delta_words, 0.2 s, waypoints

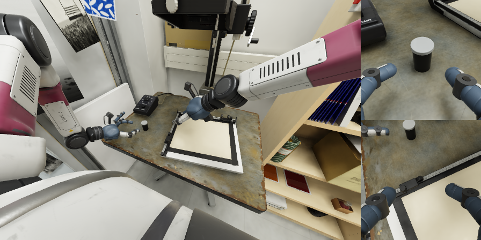R 3 323 389, -58 71 41, 57 0 82, 56, tips 0 -38 145, 23 103 129, 0 36 146, -23 103 129. L -250 449 458, 67 38 64, 66 8 -74, 55, tips 0 37 145, 23 -102 129, 0 -36 146, -23 -102 129. Camera 511, 0 66 75, 100 0 0

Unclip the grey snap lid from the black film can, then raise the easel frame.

R right 0t500500500i500499501m500500500r500499501 L right 9 down 8 away 9 tipaway 0 close 21t500488498i500504503m500518496r500504503
